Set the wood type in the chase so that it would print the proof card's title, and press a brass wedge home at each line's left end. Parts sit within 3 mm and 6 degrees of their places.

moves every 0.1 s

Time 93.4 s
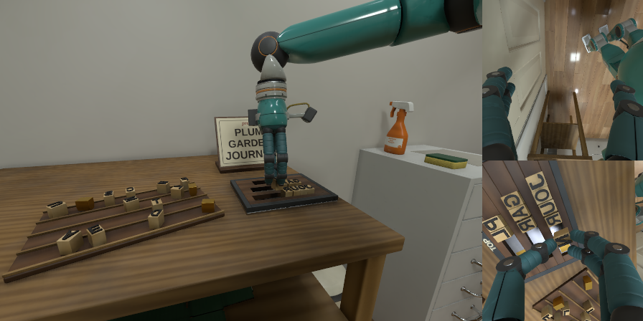C516 R516536349506598481494482402015t500483645i512517647m488514646e582463338 L423481184500600500596500527126t500575645i512426647m488426647e416451115 E454516

hold
R500501500
hold
Rt500504499m500499500
R499502501
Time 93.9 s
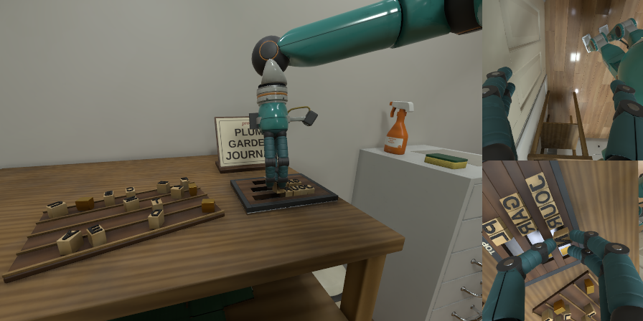C516 R516537349506598481494482402015t500483646i512517647m488513645e582463338 L423481184500600500596500527126t500575645i512426647m488426647e416451115 E454516

R499505502499501499500
R500507502498502499500
R500506501499501499500
R499504501
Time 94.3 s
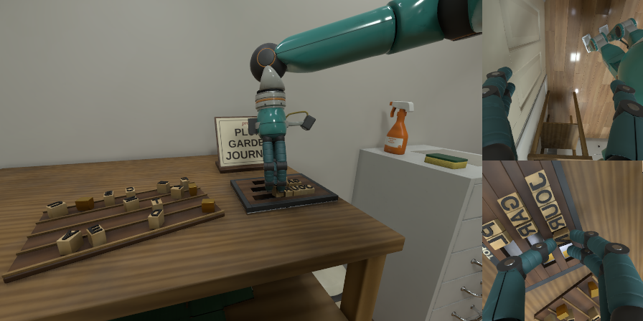C516 R516540350507598480492480402014t500483646i512517647m488513645e581465339 L423481184500600500596500527126t500575645i512426647m488426647e416451115 E454516

R499502502
R500501502502500501500
R501501500506500502500
R502502498509500502500
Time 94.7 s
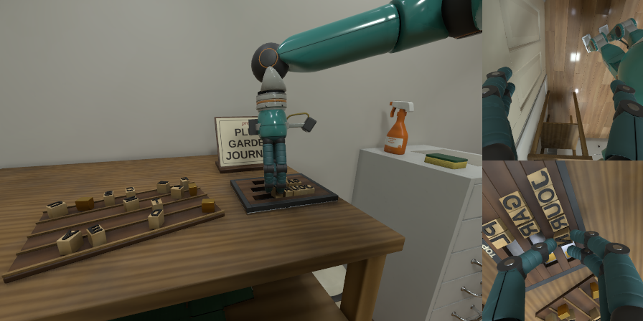C516 R516540350505599485492486401014t500484646i512517647m488513645e581465338 L423481184500600500596500527126t500575645i512426647m488426647e416451115 E454516

R503502498509500502500
R504502499508500502500
R504503499507500502500
R504503498505500502500
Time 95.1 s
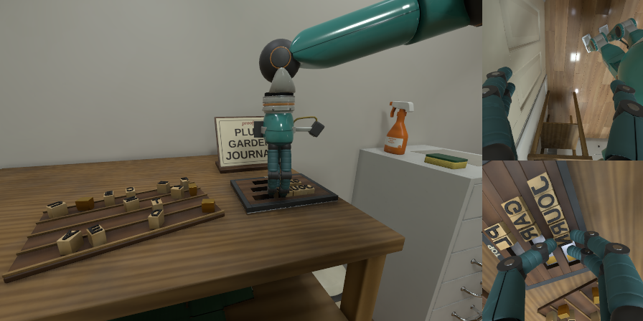C516 R517541350502600497493497400014t500484646i512517647m488513645e585461336 L423481184500600500596500527126t500575645i512426647m488426647e416451115 E454516

R502501499
hold
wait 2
Rt500502499i500497499
Rt500501500i500499500
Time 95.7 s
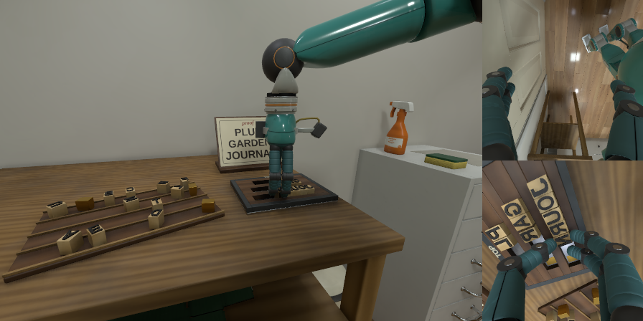C516 R517542350502600498493498400014t500484646i512517647m488513645e586460335 L423481184500600500596500527126t500575645i512426647m488426647e416451115 E454516

Rt500498500i500502500m500502500
Rt500497500i500503500m500503500
Rt500495500i500504500m500505500
hold
